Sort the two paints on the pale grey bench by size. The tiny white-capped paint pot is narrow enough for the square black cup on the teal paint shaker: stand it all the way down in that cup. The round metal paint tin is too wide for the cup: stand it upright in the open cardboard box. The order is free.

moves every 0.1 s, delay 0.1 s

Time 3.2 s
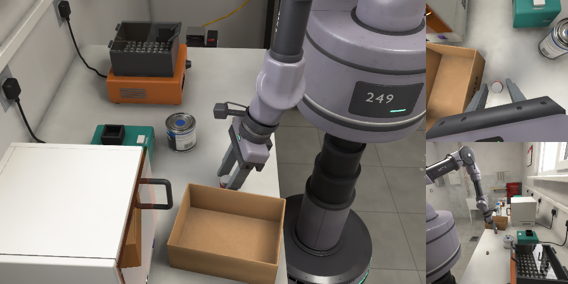C544 R510673401465594494482499598048e546531417

R500500500499500500460
R500500500499500500460
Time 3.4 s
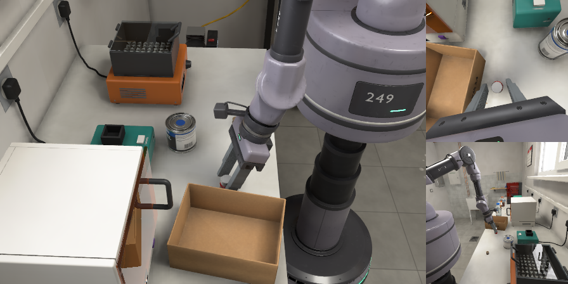C544 R510673401465594494482500598048e545531417

R500500500500500500460
hold
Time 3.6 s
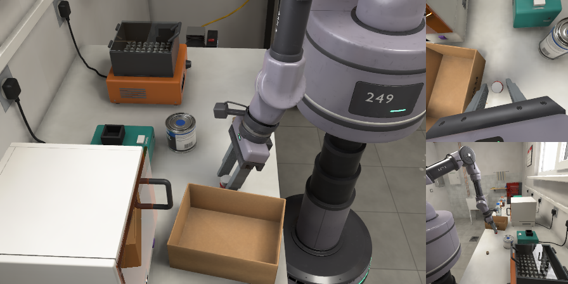C544 R510673401465594493481500598040e545531417

R500500500500500500460
hold
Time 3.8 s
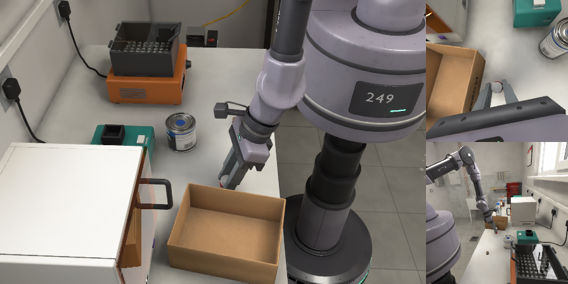C544 R510673401465594493482500598028e545531417

hold
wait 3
R500490500
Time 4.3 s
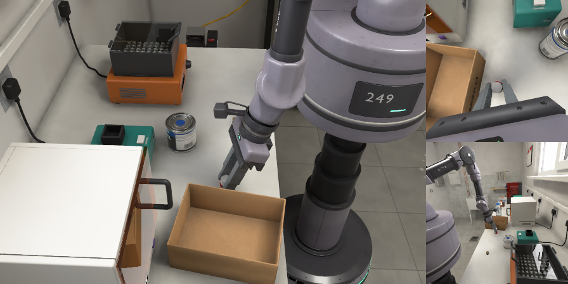C544 R510673401465594493481500598028e545531417

R499479501
R496468504501501500500
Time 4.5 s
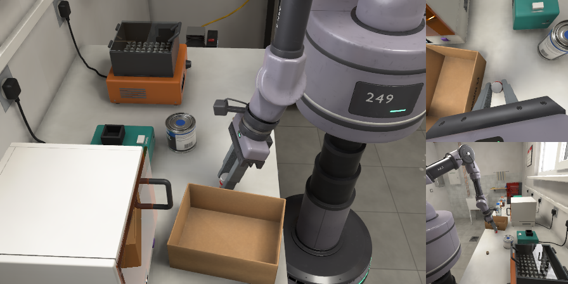C544 R510668401465593493481500598028e547527418

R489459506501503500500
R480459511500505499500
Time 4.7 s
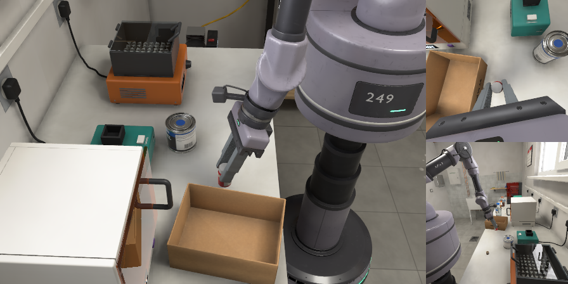C544 R507659402465593494483500599028e549519423

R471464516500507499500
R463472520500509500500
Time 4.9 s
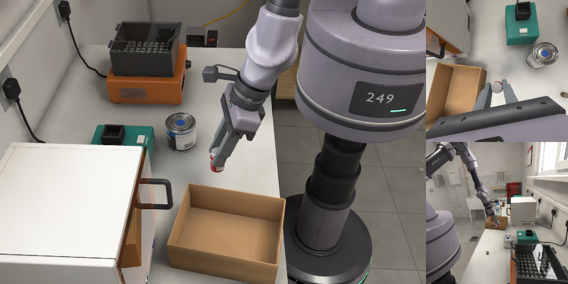C544 R501650406465594495488501599028e550513429

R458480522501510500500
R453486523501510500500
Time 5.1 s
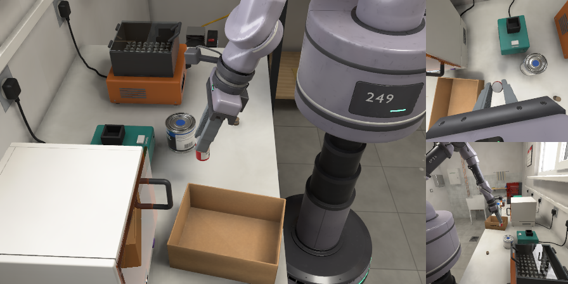C544 R492646411465594498496500600001e547512434

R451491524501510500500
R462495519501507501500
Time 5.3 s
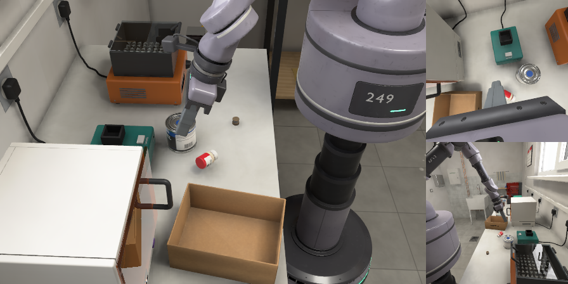C544 R481644416466594501504500600000e543514437

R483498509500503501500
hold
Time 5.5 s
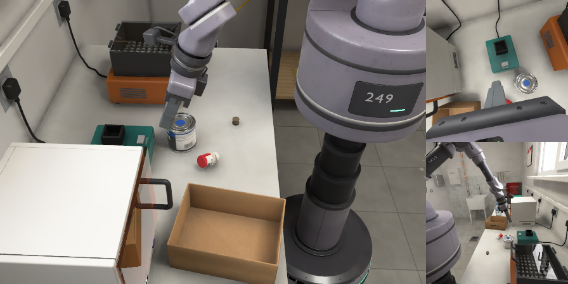C544 R477644418466594502506500600000e542515439

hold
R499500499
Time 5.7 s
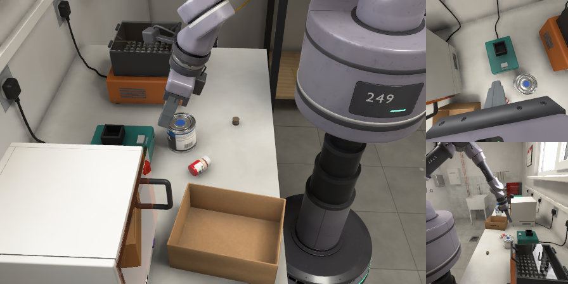C544 R477643418465594502506500600000e542515439

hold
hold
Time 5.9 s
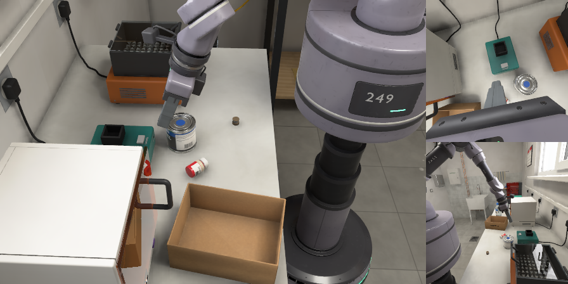C544 R477644418465594502506500600000e542515439

R507504500495495500540
R512508501491490500540
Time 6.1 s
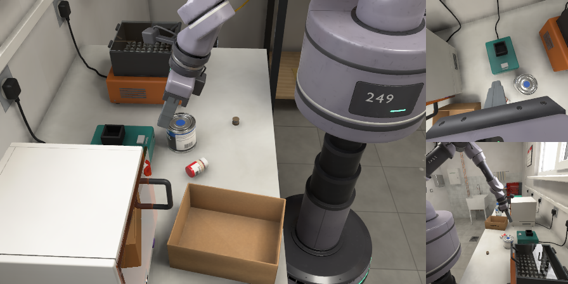C544 R477644418465594501505501600000e542515439

R511507501490490501540
R508504499493494501540
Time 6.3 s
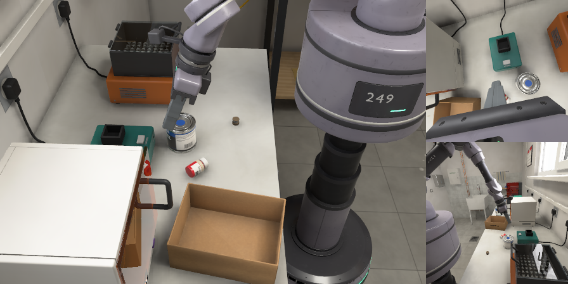C544 R480645418465593491497508600000e541514441

R504502499497498500540
R502502500500500500540
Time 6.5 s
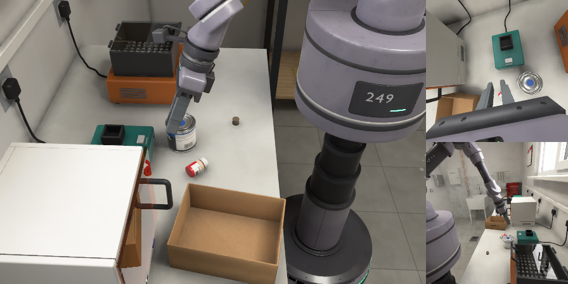C544 R481646418465593486494513599040e541513443

R501502501500500500524
hold
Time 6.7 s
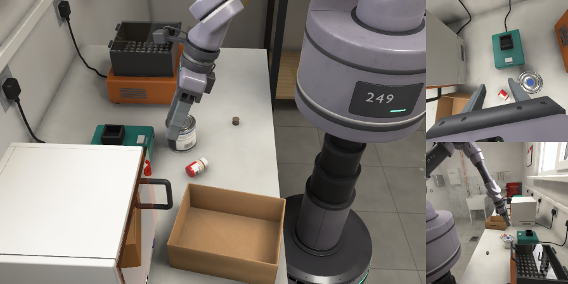C544 R481646418465593486494512599064e541513443

R501500500
hold
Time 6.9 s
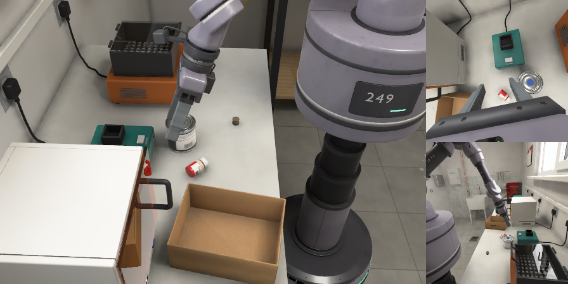C544 R482646418465593486494513599064e541513443

hold
R506504500495496500500
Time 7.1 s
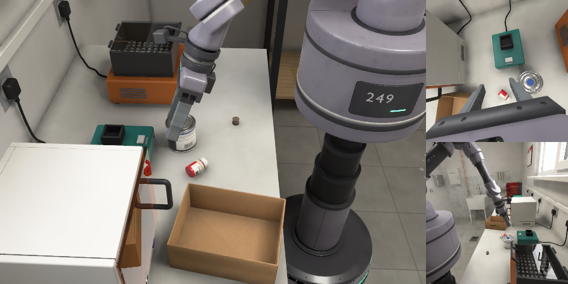C544 R482646418465593486494513599064e541513443

R513508500490492501500
R515509500486490505500
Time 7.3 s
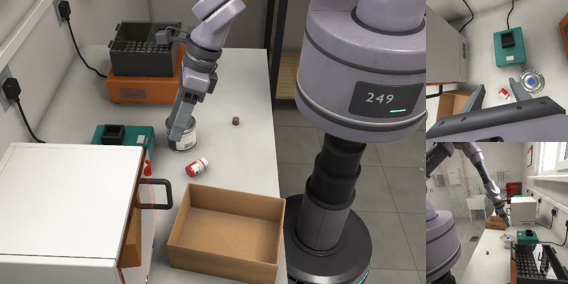C544 R483647418466592480489518598064e540513444

R515509499483488509500
R514509499484487513500
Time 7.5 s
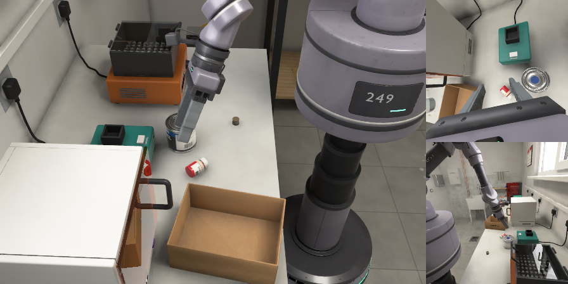C544 R487649418464587467481527594064e538514448

R513510500486488517500
R511511501490490521500
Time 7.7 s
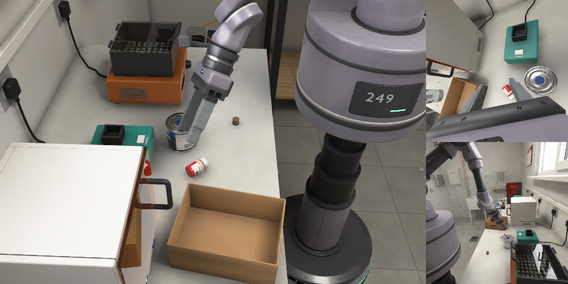C544 R491652417457576451465536587064e531521453

R510512502494491524500
R508512502498491526500
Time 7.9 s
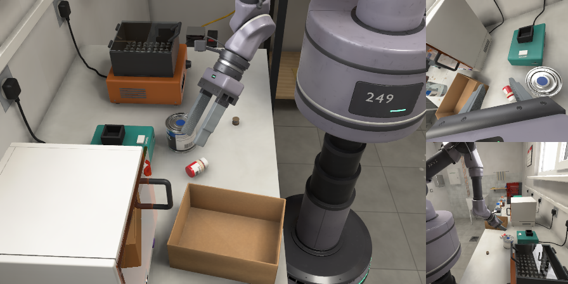C544 R492654417450568446456534583064e528525454

R506513502501491528500
R505514502504491528500
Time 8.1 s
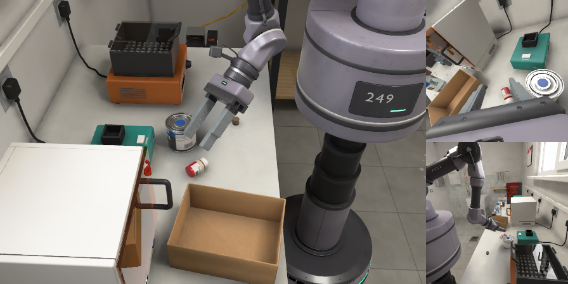C544 R494657418442558443445524580064e523536455

R504514502506492525500
R503514501504496516500
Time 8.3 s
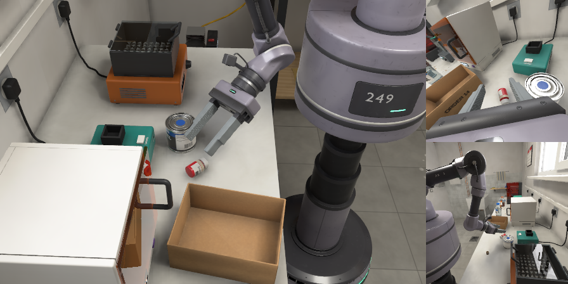C544 R495660418435548441436508576064e519548455

R502514501501499507500
R501509500
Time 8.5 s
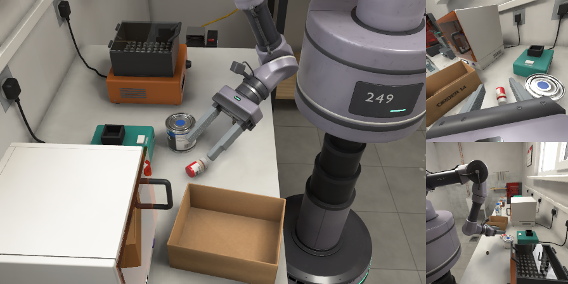C544 R495663418433543440434500575064e517556455

hold
hold
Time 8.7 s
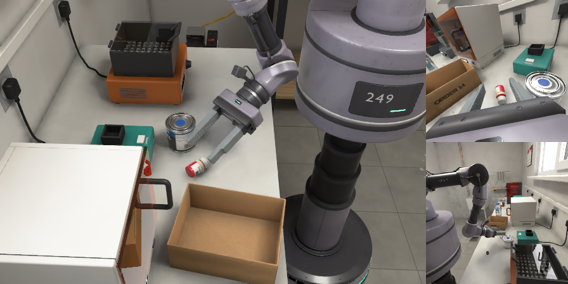C544 R496664418432542440434500575064e517560455

hold
R499509501500499500500
R499518501500498500500
